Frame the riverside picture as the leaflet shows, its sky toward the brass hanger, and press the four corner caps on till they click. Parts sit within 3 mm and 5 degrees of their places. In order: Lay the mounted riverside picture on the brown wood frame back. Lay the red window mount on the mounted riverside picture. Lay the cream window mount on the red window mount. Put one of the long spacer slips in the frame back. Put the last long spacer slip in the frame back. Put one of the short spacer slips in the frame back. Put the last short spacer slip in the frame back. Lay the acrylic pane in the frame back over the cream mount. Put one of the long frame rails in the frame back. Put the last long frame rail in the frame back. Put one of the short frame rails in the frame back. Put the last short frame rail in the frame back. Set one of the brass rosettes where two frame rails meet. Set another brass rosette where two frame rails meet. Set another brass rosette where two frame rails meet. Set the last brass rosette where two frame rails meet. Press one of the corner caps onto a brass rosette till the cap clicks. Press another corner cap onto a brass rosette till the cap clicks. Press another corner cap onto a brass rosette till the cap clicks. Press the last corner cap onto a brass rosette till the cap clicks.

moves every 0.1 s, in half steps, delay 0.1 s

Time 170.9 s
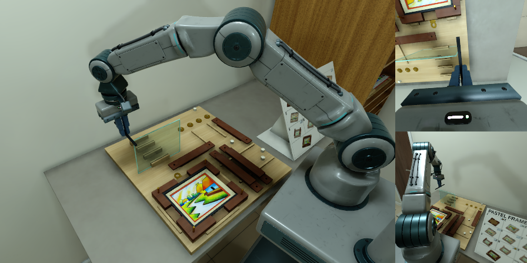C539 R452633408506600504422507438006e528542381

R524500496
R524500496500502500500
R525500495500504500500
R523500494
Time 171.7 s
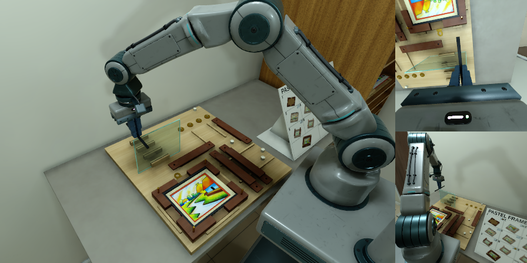C539 R461633406505600504420506440006e533535380

R525500495500502500500
R525500495499504502500
R525500495
R524498496
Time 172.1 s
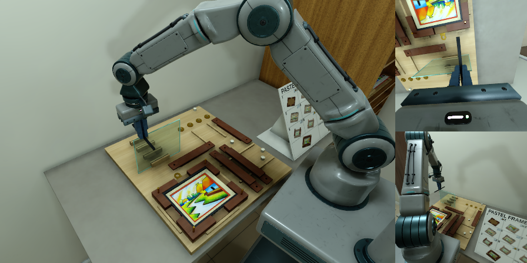C539 R466633404504600504419506441006e536531379

R525500495500502500500
R525500495
R525500495500502500500
R525498495500502500500
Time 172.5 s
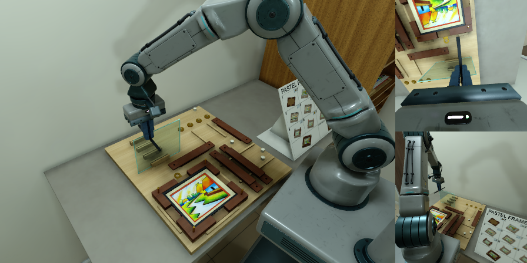C539 R472633403504600503418505443006e540527378

R525498495498504499500
R525500495
R524500496500502500500
R524500496499502502500
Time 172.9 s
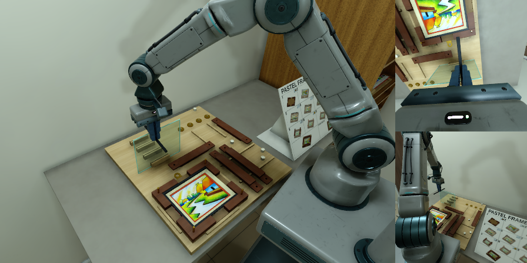C539 R476633402504600503417505444006e543525378

R525500495
R525500495500502500500
R523502494500502500500
R526508493500504500500
